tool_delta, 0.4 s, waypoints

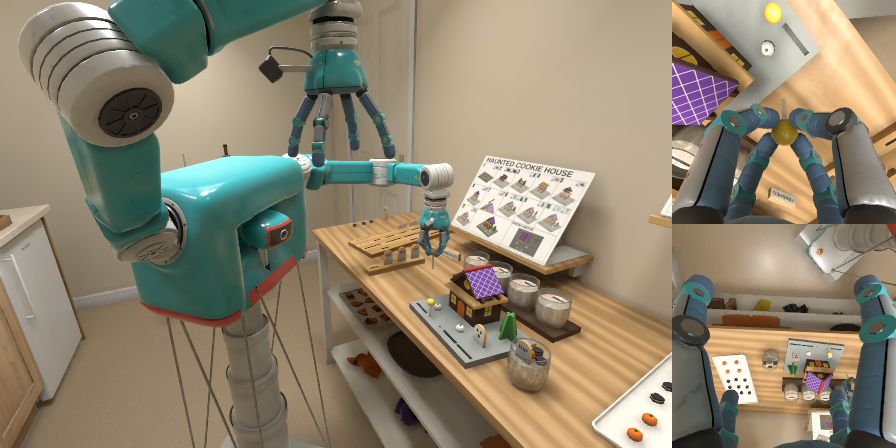R 1 67 501, 0 100 0, 35 0 94, 126, tips 0 -73 123, 72 0 123, 0 72 123, -72 0 123. L 259 418 914, 1 100 -1, -94 0 -34, 17, tips 0 15 123, 14 0 123, 0 -16 123, -16 0 123. Base. Camera 598, -2 33 94, 100 5 0

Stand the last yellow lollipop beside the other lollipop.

R500500500500500500500 L589540514499501505485t500497499i494500497m499507496r506500497 B500500500
